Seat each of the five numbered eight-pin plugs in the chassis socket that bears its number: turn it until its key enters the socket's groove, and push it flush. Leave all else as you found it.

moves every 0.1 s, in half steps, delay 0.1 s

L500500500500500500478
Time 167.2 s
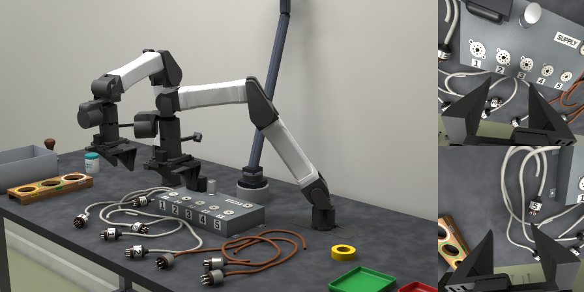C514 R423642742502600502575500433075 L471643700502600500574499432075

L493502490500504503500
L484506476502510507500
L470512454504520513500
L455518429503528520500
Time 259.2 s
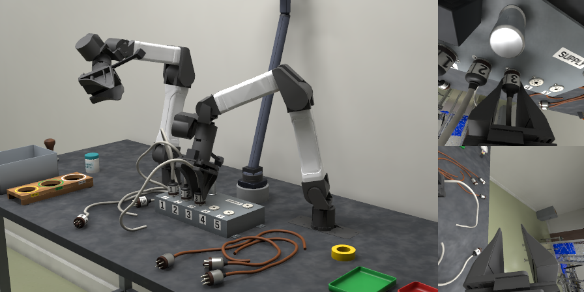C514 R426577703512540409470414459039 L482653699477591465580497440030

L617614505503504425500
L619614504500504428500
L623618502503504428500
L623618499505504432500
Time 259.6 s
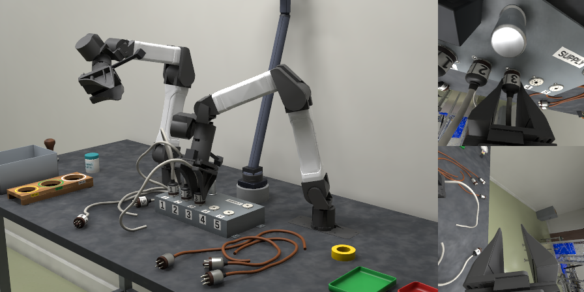C514 R426577703512540409470414459039 L482653699479591464580495440030

L589592503503504450500
L550558503502506469500
L520526500501504484500
L497502500499506499500
L476470502499504513500
L460444498498504523500
L458440498498504525500
L458440498
hold
L459440499498504525500
L462446499498504523510
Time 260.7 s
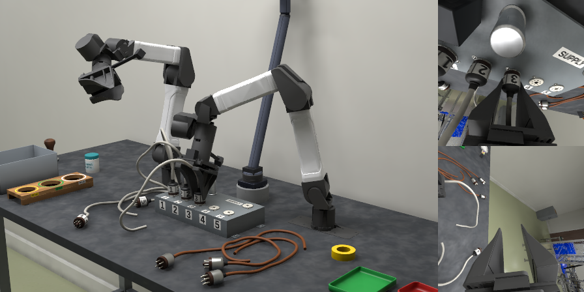C514 R427577703512540409470414459039 L480651699475590464580499441030

L479470499499504513508
L500498503500506500500
L507506504499506496500
R499500501
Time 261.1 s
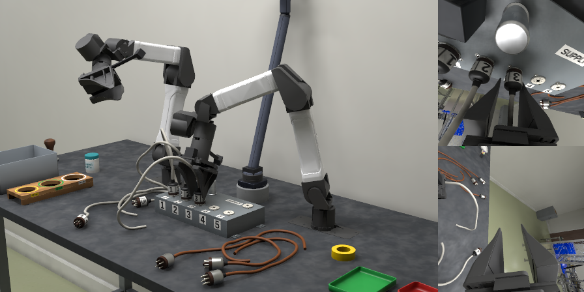C514 R427577703512540409470414459039 L480650699474590465580499439038

R497504500501500501500 L506504500
R496510499504500501500 L509500503
R493518496507500501500 L510492507
R486530492511502503500 L513482513
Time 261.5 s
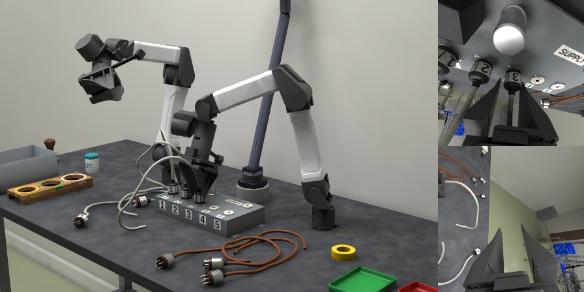C514 R426578703512541409470414458039 L480650700474590464579499439038

R477558486521500507500 L515458522501502501500
R473588482530496509500 L516430529504502507500
R470614485540492511500 L509406528506504514500
R470628493545488513500 L505394524507506518500
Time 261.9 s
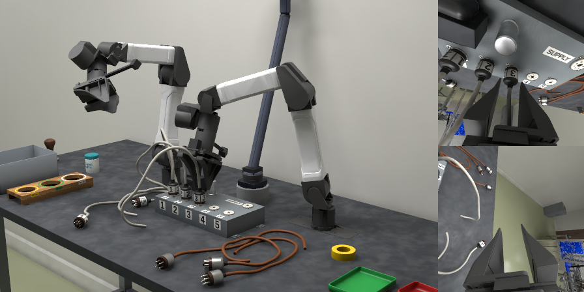C514 R422589700511553416473420447039 L483643704473590465578499438038

R476630502548484513500 L507390518507508521500
R482632510551478513500 L516388515507508521500
R490628521554472510500 L520398511507508518500
R498624534555466509514 L520414508505506515500
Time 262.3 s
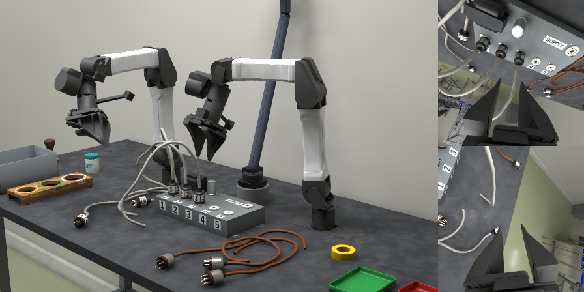C514 R417615700513578439487440421039 L485621708459587472574513434038

R504622548558458506500 L514438505503506511500
R510616562561452503500 L510460504503504508500
R514608575562446499500 L507478501
R523600583559444493500
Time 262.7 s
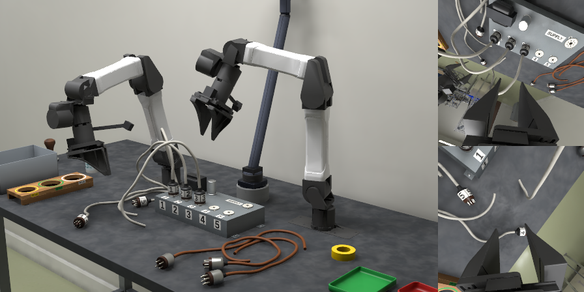C514 R418639709520595478513475404053 L487609709452584476570521432038

R537584572546456489500
R549568556534472488500
R544544535521488490500
R531528522513496493500
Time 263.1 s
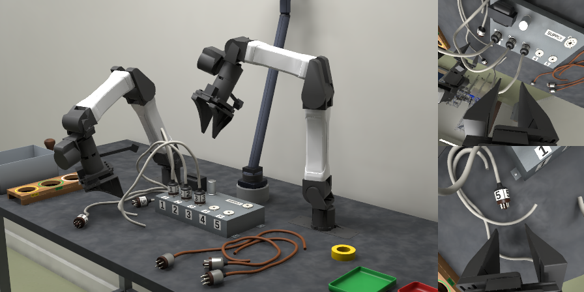C514 R425656723527595518541505409053 L488608709451584476570522432038

R516516512
R507508507
hold
hold
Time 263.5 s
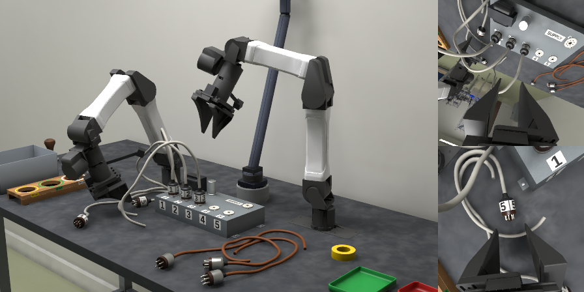C514 R428660726530593523543508410053 L488608709451584476570522432038

hold
R506508503500498500495
R511514505
R520522511
R527528515
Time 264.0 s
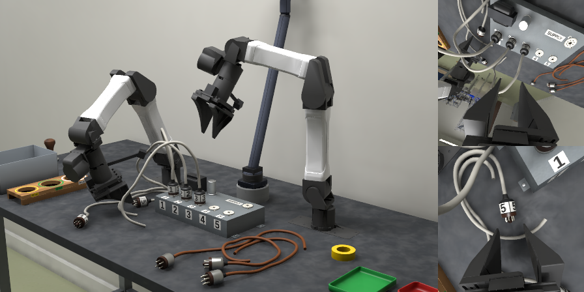C514 R429661726530593523544509411048 L488608709451584476570522432038

R530528518
R526524517497500500500
R517518511
R511512508
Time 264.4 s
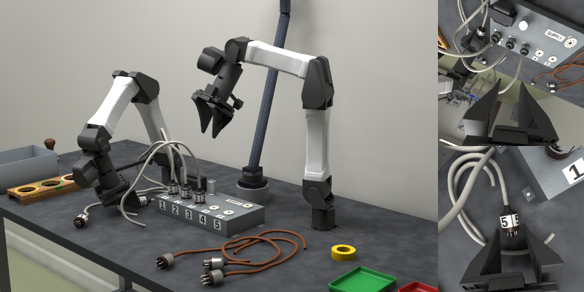C514 R435667730530593523544508411048 L488608709451584476570522432038

hold
hold
hold
R510508507504500496460
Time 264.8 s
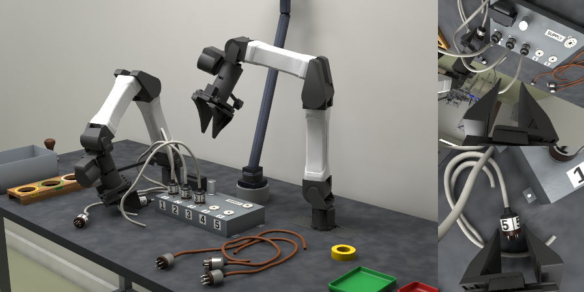C514 R435667730528594521544507410048 L488608709451584476570522432038

R510508507504500496460
R511508505503500497460
R509506506504500499469
hold
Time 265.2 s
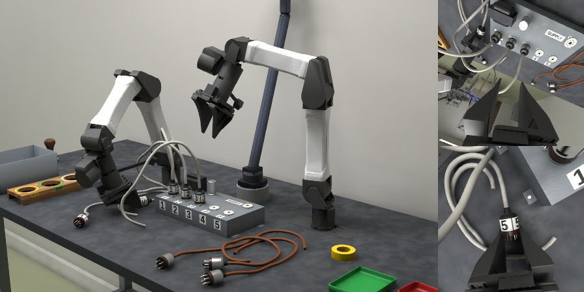C514 R436667730529593522544507411031 L488608709451584476570522432038

R503508503501500499500
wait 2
R494500494504498501500
R481492488506496503500
R460478478509492506500
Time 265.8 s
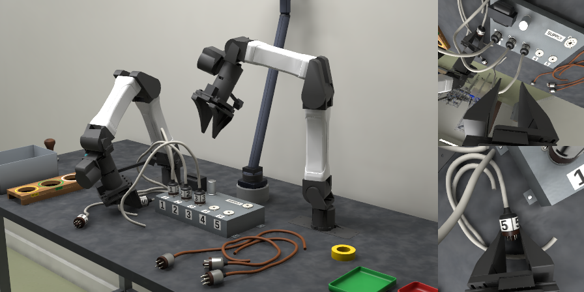C514 R435667730529593524544509411031 L488608709451584476570522432038

R444464474510486510500
R428454488509474514500
R420450514506466517500
R420446534500466520500
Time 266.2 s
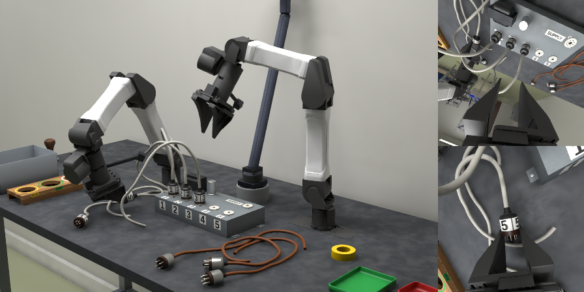C514 R421659727515594532557519420031 L488608709451584476570522432038

R424440538493470521500
R437426525483482523500
R448414511472494523500
R462404499465504522500
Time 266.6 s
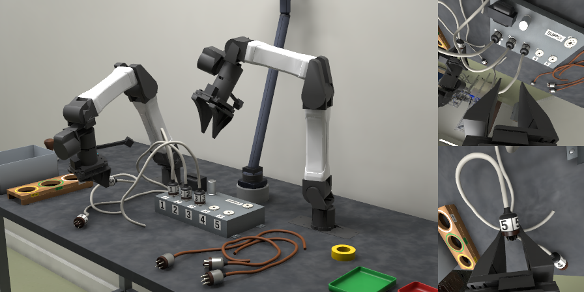C514 R408649732498597526564521426031 L488608709451584476570522432038

R474398495461510520500
R483402495461510518500
R492416500466508515500
R497436506476506510500
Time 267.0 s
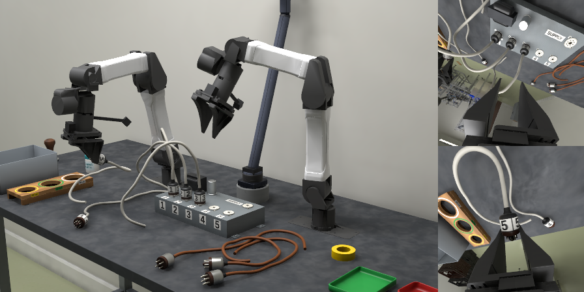C514 R403631730485599500558509419031 L488608709451584476570522432038

R501456504486504506500
R501474504
R503486503497502503500
hold
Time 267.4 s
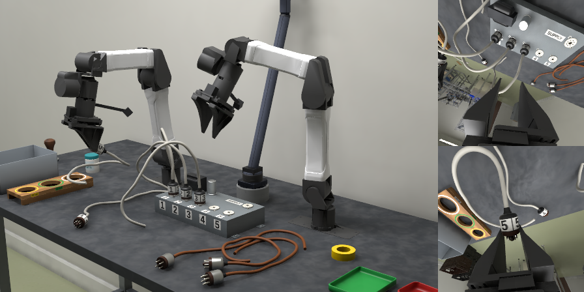C514 R403624730481598492556504417031 L488608709451584476570522432038

hold
hold
hold
R499496501
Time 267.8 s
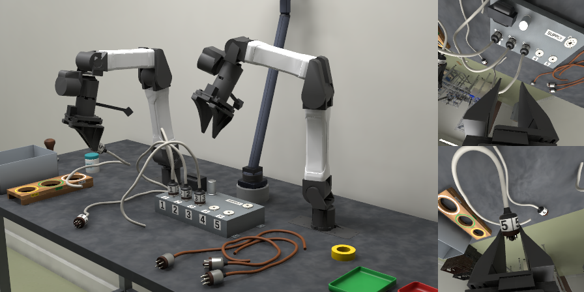C514 R403623731481598492555504417031 L488608709451584476570522432038

hold
hold
hold
hold
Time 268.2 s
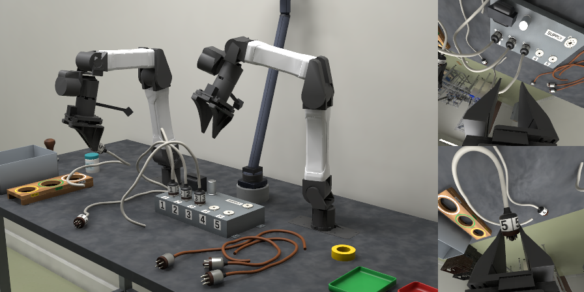C514 R403623731481598492555504417031 L488608709451584476570522432038

hold
R491486486496504504500
R483476469490508507500
R474458441480514512500
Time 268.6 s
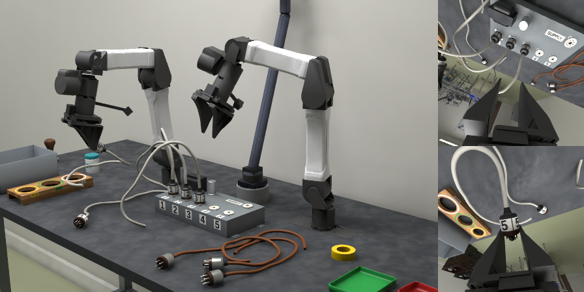C514 R402622729479597490554503416031 L488608709451584476570522432038

R477444417469520509500
R504438398455528487500
R538436392443532461500
R563430397441530440500
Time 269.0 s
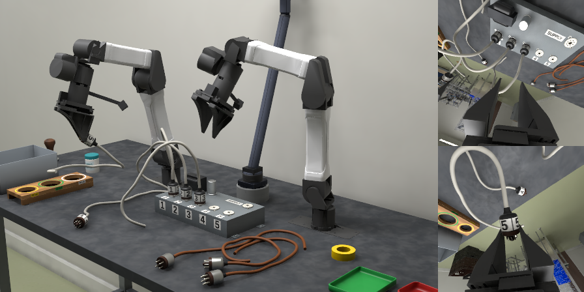C514 R400612712479593470539480410031 L488608709451584476570522432038

R578418408444526429500
R579404421448522422500
R577392435455518417500
R580386443463512417500
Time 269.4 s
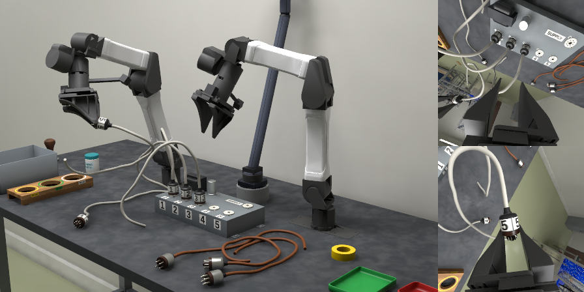C514 R415595694514577438502437422031 L488608709451584476570522432038

R587392448472504420500 L500494497500498503508
R598416445483496431500 L494488489497492509500
R611444437493490446500 L485482478493482519500
R619476437501488467500 L472470457488466536500
